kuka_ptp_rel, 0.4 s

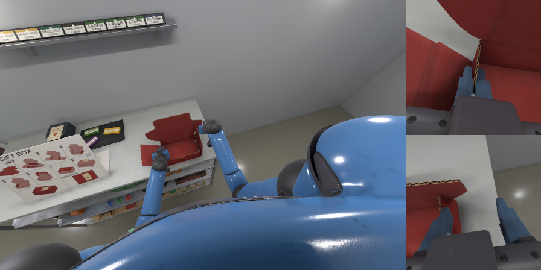R joints -7 1 113 -4 -80 6, 556 -172 153, 58 0 -82, 0 -100 0, 68. L joints -17 -6 94 -20 -39 26, 552 120 43, 78 -1 -63, -2 -100 0, 7. Torso joints 814. Base. Head -17 58. Camera 96 -20 846, 51 -16 -85, -29 -96 0

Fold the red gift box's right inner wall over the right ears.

R: PTP_REL {A1 -8.07, A2 0.78, A3 -4.19, A4 -4.73, A5 2.54, A6 7.92}
R: GRIP(67.9)
L: GRIP(0.0)
